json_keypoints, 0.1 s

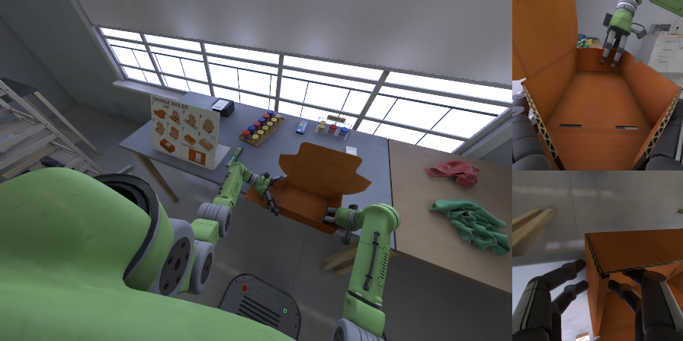R 490 -144 813, 30 24 -92, -7 97 23, 32, tips 18 -24 145, 18 24 145, -18 22 145, -18 -22 145. L 517 69 810, 2 -97 -23, -100 -2 0, 126, tips 19 94 132, 18 -94 135, -18 -89 137, -18 95 133. Base. Camera 101 32 1502, 56 25 -79, 41 -91 0
{"right": {"points": [454.2, -173.2, 923.6, 492.2, -169.4, 806.9, 488.3, -118.9, 818.8], "thumb": [18.5, -23.9, 144.8], "index": [18.4, 24.1, 144.9], "middle": [-18.4, 21.8, 144.5], "ring": [-18.4, -22.3, 144.6]}, "left": {"points": [515.2, 186.0, 837.5, 444.0, 68.0, 810.5, 590.1, 70.4, 809.8], "thumb": [18.5, 93.8, 132.2], "index": [18.4, -94.0, 134.7], "middle": [-18.4, -88.6, 136.8], "ring": [-18.4, 94.8, 133.5]}, "base": [0.0, 0.0, 0.000]}

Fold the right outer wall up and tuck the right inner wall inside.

{"right": {"points": [454.0, -177.8, 919.3, 491.2, -163.7, 805.0, 488.9, -133.9, 812.1], "thumb": [18.5, -17.7, 144.4], "index": [18.4, 13.6, 143.4], "middle": [-18.4, 14.1, 143.0], "ring": [-18.4, -14.7, 143.1]}, "left": {"points": [515.4, 185.9, 837.3, 444.2, 67.9, 810.3, 590.2, 70.3, 809.6], "thumb": [18.3, 93.4, 132.0], "index": [18.4, -93.5, 135.4], "middle": [-18.4, -87.9, 137.2], "ring": [-18.4, 94.4, 133.7]}}
